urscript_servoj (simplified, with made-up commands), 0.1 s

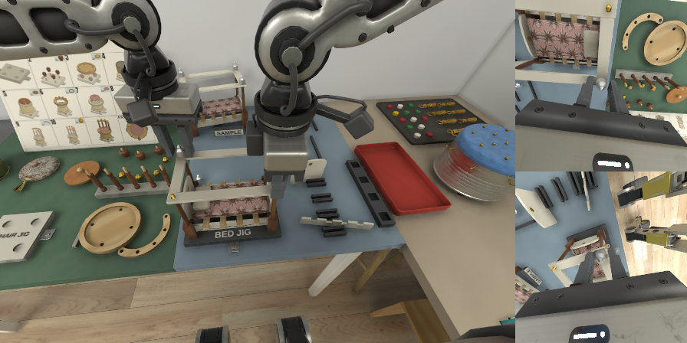R joints 139 18 -127 122 -54 56 173, 322 -63 176, 0 0 -100, -99 11 0, 27. L joints 106 33 -99 103 -77 87 -120, 425 107 175, 0 0 -100, 15 99 0, 27. Torso joints 373. Base. Head -6 49. Camera 118 -9 443, 66 -7 -75, -11 -99 0
right: servoj([2.4195, 0.3109, -2.2154, 2.1246, -0.9373, 0.9809, 3.0224])
right: rq_move(193)
left: servoj([1.8503, 0.5760, -1.7291, 1.7999, -1.3472, 1.5134, -2.0977])
left: rq_move(193)
set_torso([0.373])
set_base([0.000, 0.000, 0.0000])
set_head([-0.1118, 0.8505])

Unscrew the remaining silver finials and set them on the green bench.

right: servoj([2.4184, 0.3118, -2.2138, 2.1246, -0.9389, 0.9821, 3.0180])
right: rq_move(255)
left: servoj([1.8507, 0.5751, -1.7297, 1.8008, -1.3481, 1.5132, -2.0955])
left: rq_move(253)
set_base([0.000, 0.000, 0.0003])
